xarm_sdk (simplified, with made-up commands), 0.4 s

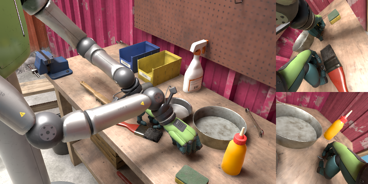R 676 -71 1, 10 3 -99, 88 -47 8, 8, tips 17 31 106, 18 64 107, 6 44 74, -10 40 66, -21 39 59. L 547 35 -4, 2 7 -100, -95 31 1, 15, tips 17 -26 106, 17 -68 107, 6 -44 74, -10 -40 66, -21 -39 60. Camera 570 -672 636, -8 83 -56, 100 10 0
right.set_servo_cartesian([675.6, -70.8, 0.9, 175.4, -4.1, 62.2])
right.set_gripper_position(72)
right.move_thumb(17.2, 30.6, 106.2)
right.move_index(18.0, 63.9, 107.3)
right.move_middle(6.4, 43.6, 73.8)
right.move_ring(-9.6, 40.4, 66.0)
right.move_little(-20.8, 38.8, 59.4)
left.set_servo_cartesian([547.2, 34.8, -4.0, 179.6, 4.2, -107.8])
left.set_gripper_position(135)
left.move_thumb(17.0, -25.6, 106.2)
left.move_index(17.2, -68.0, 107.3)
left.move_middle(6.0, -43.6, 74.3)
left.move_ring(-9.7, -40.2, 66.2)
left.move_little(-20.9, -39.3, 59.9)

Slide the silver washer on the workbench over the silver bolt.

right.set_servo_cartesian([676.6, -70.7, -0.6, 175.4, -4.1, 62.2])
right.set_gripper_position(73)
right.move_thumb(17.3, 30.4, 106.2)
right.move_index(17.9, 64.0, 107.3)
right.move_middle(6.1, 43.6, 74.5)
right.move_ring(-9.7, 40.6, 66.0)
right.move_little(-20.5, 38.7, 59.3)
left.set_servo_cartesian([546.6, 34.4, -6.5, 179.6, 4.2, -107.8])
left.move_thumb(16.6, -25.5, 106.0)
left.move_index(16.9, -68.5, 107.9)
left.move_middle(6.0, -43.7, 74.4)
left.move_ring(-9.8, -40.2, 66.3)
left.move_little(-20.6, -39.3, 60.0)
